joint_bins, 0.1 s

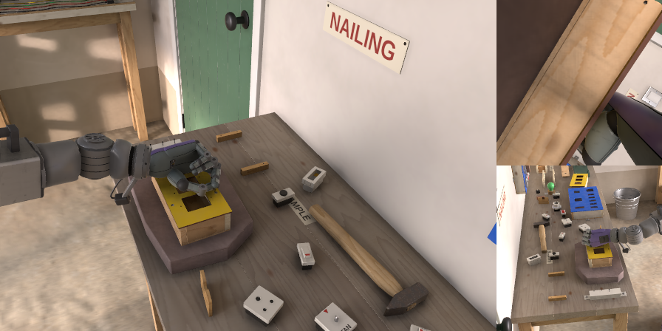R joints -16 75 76 -93 -37 16, 762 40 104, 50 -84 -19, 85 52 -4, 0, tips 17 42 103, 20 51 102, 5 41 111, -9 29 71, -18 28 65. Torso joints 621. Base. Camera 545 -482 601, 37 70 -62, 89 -44 3

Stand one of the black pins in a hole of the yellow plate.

128 131 127 131 128 124 0 128 128 128 128 128 128 128 128 128 128 128 128 128 128 128 120 128 128 128
